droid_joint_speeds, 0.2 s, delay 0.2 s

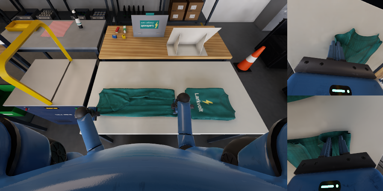R joints 6 -1 99 0 -95 -95, 433 -250 18, 3 0 -100, -100 0 -3, 24. L joints 30 -11 108 9 -81 -120, 398 358 29, 31 0 -95, 95 0 31, 3. Torso joints 736. Base. Head 0 60. Camera 96 0 846, 50 0 -86, 0 -100 0

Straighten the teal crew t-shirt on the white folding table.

[0.00, 0.00, 0.00, 0.00, 0.00, 0.00, 0.74, -0.01, 0.02, -0.03, 0.00, 0.01, 0.01, 1.00, 0.000, 0.000, 0.000, 0.00, 0.00, 0.00]
